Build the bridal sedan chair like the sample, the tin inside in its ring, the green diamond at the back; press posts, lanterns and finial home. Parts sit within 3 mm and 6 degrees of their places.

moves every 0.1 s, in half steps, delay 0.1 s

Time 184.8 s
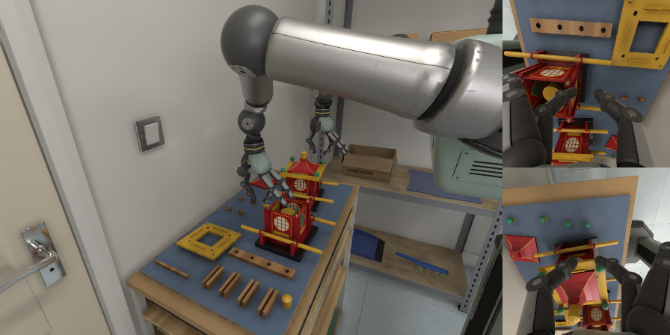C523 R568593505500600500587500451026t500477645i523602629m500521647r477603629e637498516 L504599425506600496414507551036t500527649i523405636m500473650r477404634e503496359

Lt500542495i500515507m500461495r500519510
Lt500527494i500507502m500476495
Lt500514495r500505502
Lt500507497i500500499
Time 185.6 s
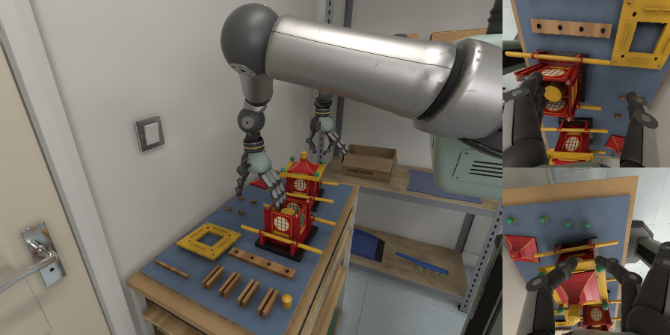C523 R568593505500600500587500451026t500477645i523602629m500521647r477603629e637498516 L503598425506600496414507551126t500574645i523427647m500428647r477428647e504495359

L453470483499476504500t500490500i500510500m500510500r500510500
L441484478497462503500t500491500i500511500m500511500r500510500e499496494
L437500477497448505500t500493500i500511500m500510500r500511500
L441510478496442507500t500494500i500511500m500511500r500511500
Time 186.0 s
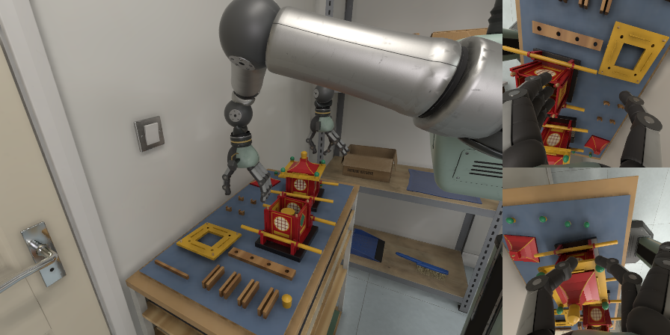C523 R569593505500600500587500451026t500477645i523602629m500521647r477603629e637498516 L493593422504600496405505530102t500561646i523442647m500442647r477442647e503493356

L443516479496440507500t500494499i500511500m500511500r500512500
L445520481498440508500t500493499i500511500m500511500r500511500
L445522479498442508500t500492499i500504500m500504500r500505500
L447524480498442508500t500491500i500504500m500504500r500504500
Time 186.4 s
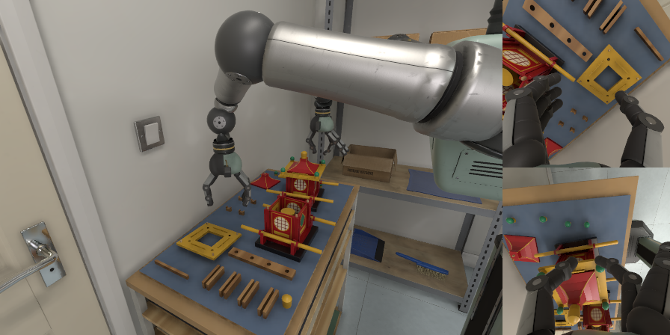C523 R568593505500600500587500451026t500477645i523602629m500521647r477603629e637498516 L480597418501600495401500485082t500554645i523455647m500455647r477456647e502498355

L449528482498442508500t500490500
L451532482498442508500t500498500i500503500m500503500r500504500
L453534483500442508500t500501500i500501500m500501500r500501500
L453536483500442510500t500499500m500501500
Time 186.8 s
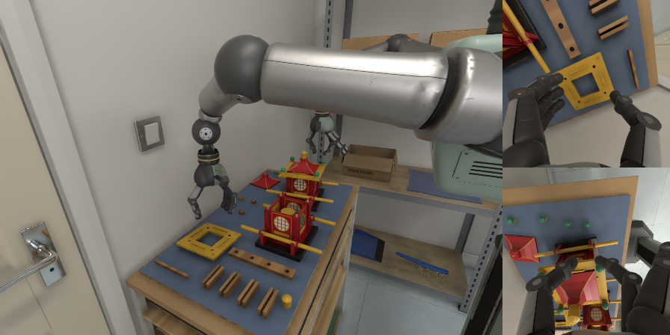C523 R568593505500600500587500451026t500477645i523602629m500521647r477603629e637498516 L468604414499600493417495444072t500547645i523458647m500458647r477459647e500505357

L455540481500442510500t500499500
L459548482500452508500t500490500i500505500m500505500r500504500
L462554485501466506500t500499500i500501500m500501500r500499500
L476548490501482504500t500498500m500499500
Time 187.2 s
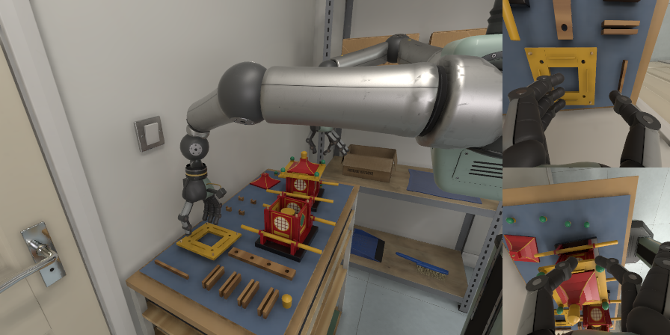C523 R568593505500600500587500451026t500477645i523602629m500521647r477603629e637498516 L458614411496600491446491417067t500544645i523460647m500460647r477460647e500514360

L489536493i500498500
L499518496
hold
hold
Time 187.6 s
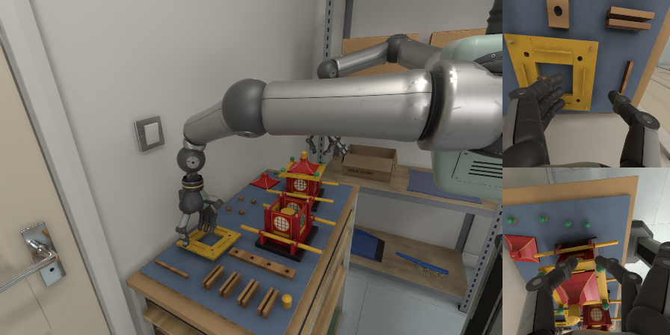C523 R568593505500600500587500451026t500477645i523602629m500521647r477603629e637498516 L455621411495600491450490414069t500544645i523459647m500458647r477458647e501521362

hold
L500510498t500499500i500501500m500501500r500501500
L502524498t500496500i500504500m500504500r500505500
L504534499t500495500i500505500m500505500
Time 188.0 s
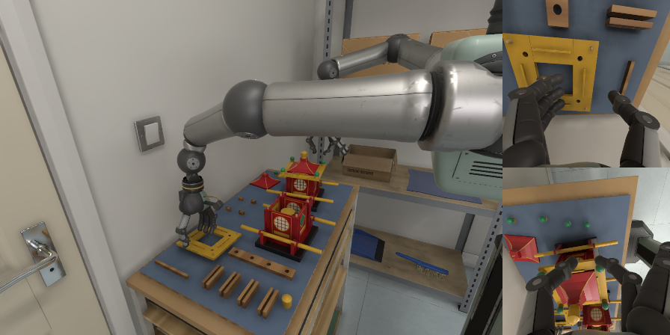C523 R569593505500600500587500451026t500477645i523602629m500521647r477603629e637498516 L455622411495600492450490414069t500544645i523458647m500458647r477458647e501522362

L502538498t500495500i500505500m500505500r500505500
L500534498t500495500i500505500m500505500r500505500
L501526496t500495500i500505500m500505500r500505500
L503512497t500495500i500505500m500505500r500505500
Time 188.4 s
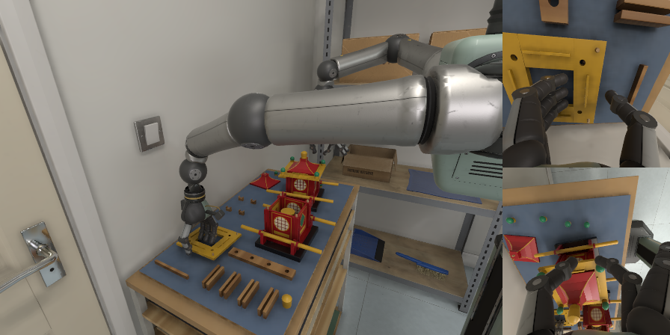C523 R568593505500600500587500451026t500477645i523602629m500521647r477603629e637498516 L455630411495600491450490414057t500539645i523464647m500464647r477464647e503527365

Lt500495500i500505500m500505500r500505500
Lt500495500i500506500m500506500r500505500
Lt500494500i500506500m500506500r500505500
Lt500494500i500506500m500506500r500505500
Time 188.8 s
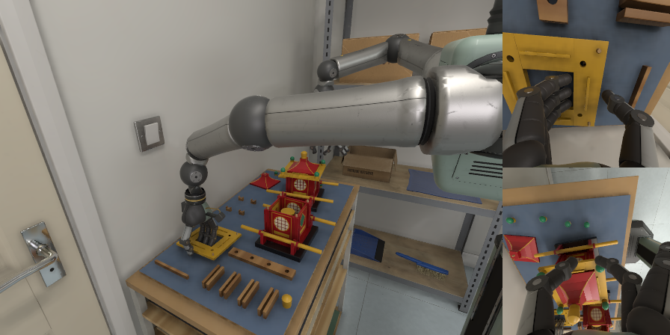C523 R569593505500600500587500451026t500477645i523602629m500521647r477603629e637498516 L456632411495600491450490414046t500533645i523470647m500470647r477470647e503528366

Lt500494500i500506500m500506500r500505500
Lt500494500i500506500m500506500r500505500
Lt500499500i500501500m500501500r500502500
Lt500491497i500505498m500504498r500504499
Lt500482494i500509497m500508497r500507498
Lt500476491i500512496m500512496r500511496
Lt500477492
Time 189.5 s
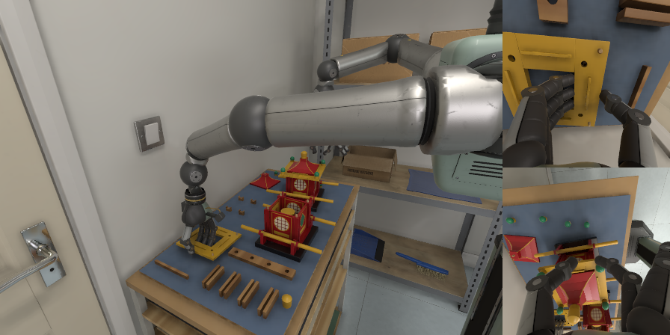C523 R568593505500600500587500451026t500477645i523602629m500521647r477603629e637498516 L456632411495600491450490414036t500528645i523475647m500475646r477475646e503528366

Li500513496m500512497r500511497
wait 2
L503498495
Le502498509
hold
L503498497
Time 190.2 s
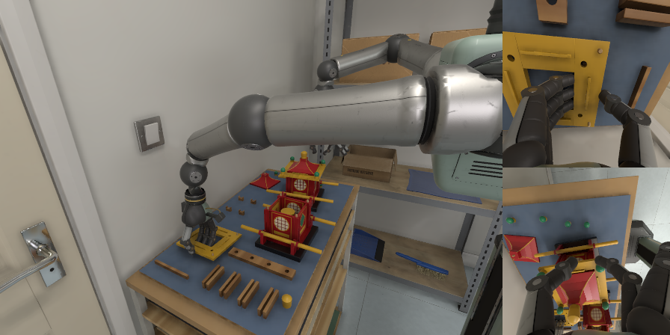C523 R568593505500600500587500451026t500477645i523602629m500521647r477603629e637498516 L456632411495600491450490414036t500528645i523475647m500475647r477475646e503528365

hold
L503490497
L503474497
L502452498
L504430501500502498500
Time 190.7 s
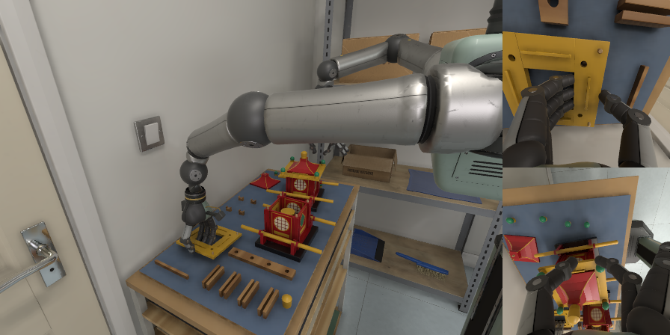C523 R568593505500600500587500451026t500477645i523602629m500521647r477603629e637498516 L456630411495600491450490414036t500528645i523475647m500475647r477475646e503526365

L508414508500512498500
L513404515501526496500
L517404524501540494500
L523408534501552494500
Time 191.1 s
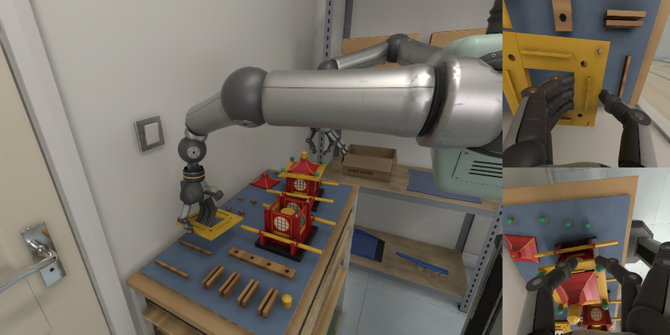C523 R568593505500600500587500451026t500477645i523602629m500521647r477603629e637498516 L457615413495600492444491417036t500528645i523475647m500475647r477475646e501515362

L533414545501560494500e522440530
L544422549501562494500
L555434554501562494500
L566446554501562494500
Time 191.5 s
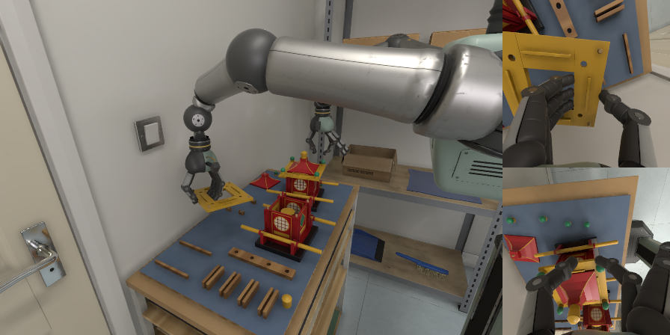C523 R568593505500600500587500451026t500477645i523602629m500521647r477603629e637498516 L464594423497600495413495451036t500528645i523475647m500475647r477475646e505501366

L578462547501562494500
L588478539503562497500
L597494526503564497500
L600508511503562495500
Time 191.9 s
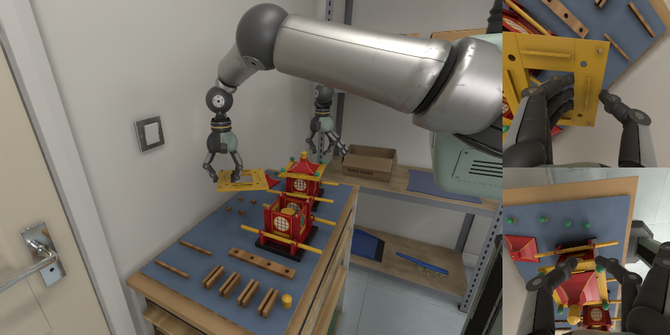C523 R569593505500600500587500451026t500477645i523602629m500521647r477603629e637498516 L480585435498600497400498497036t500528645i523475647m500475647r477475646e509493369

L597520498503558497500
L596526485503552497500e495492485
L590534476503540497500e491502484
L577540470502524498500e489512485
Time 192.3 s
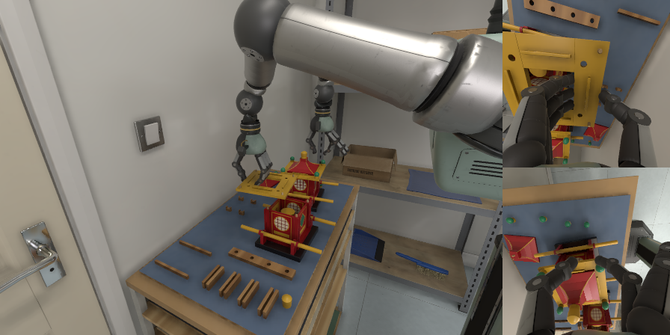C523 R568593505500600500587500451026t500477645i523602629m500521647r477603629e637498516 L501589435499600499409500541036t500528645i523475647m500475647r477475646e508489365

L555538474500510498500
L531532482
L512522492
hold
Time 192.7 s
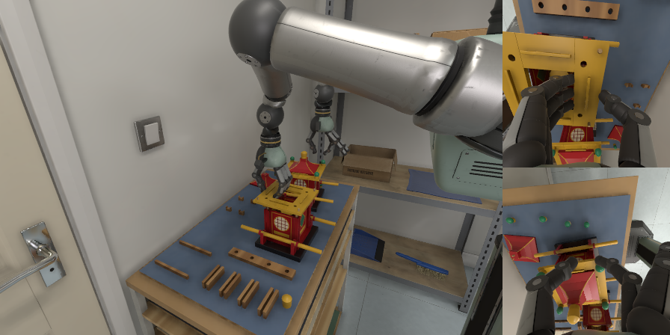C523 R569593505500600500587500451026t500477645i523602629m500521647r477603629e637498516 L514597431500600500414500551036t500528645i523475647m500475647r477475646e506492363

L501500496
hold
hold
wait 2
L498498498
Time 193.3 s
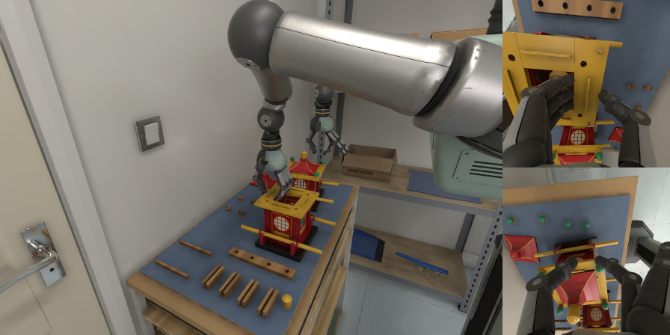C523 R569593505500600500587500451026t500477645i523602629m500521647r477603629e637498516 L514599430501600500414500550036t500528645i523475647m500475647r477475646e506493363

hold
hold
hold
L505504497
L507510495498500498500
